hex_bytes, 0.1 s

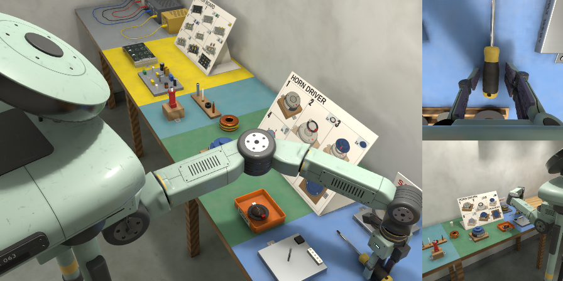R 440 903 599, 0 100 0, 89 0 45, 51. Base. Camera 924, 0 62 79, 100 0 0

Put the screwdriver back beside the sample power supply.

8007FF788800800800944800800800
